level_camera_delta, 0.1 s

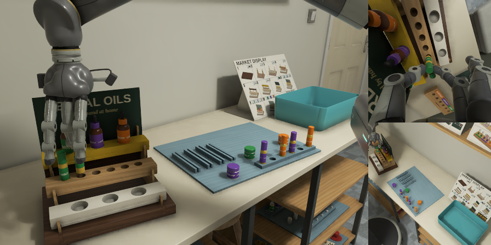R -251 273 642, 0 100 -5, 10 -5 -99, 13, tips 0 -20 176, 30 94 177, 0 16 178, -30 95 176. Base. Camera 475, 0 34 94, 100 0 0

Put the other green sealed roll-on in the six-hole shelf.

R500504500500500500487t500511496i500500500m500483493r500500500 B500500500
